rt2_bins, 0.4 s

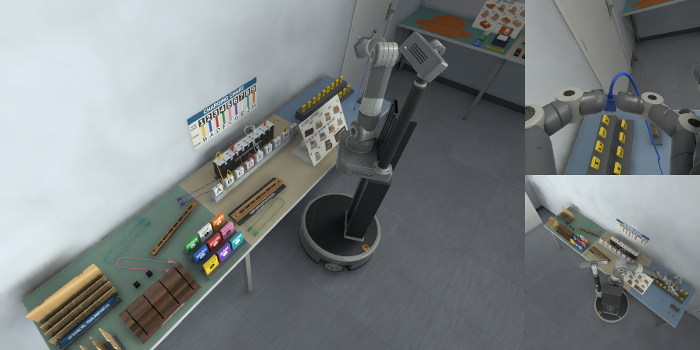R 84 -660 529, -17 -94 -31, -89 28 -35, 8, tips 0 -18 159, 30 94 176, 0 13 160, -30 95 176. Base. Camera 295 1301 1442, 15 -63 -76, -97 -23 0

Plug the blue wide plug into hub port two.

0 153 139 209 119 128 128 255 128 122 131 128 127 129 128 137 135 128 126 129 128 128 128
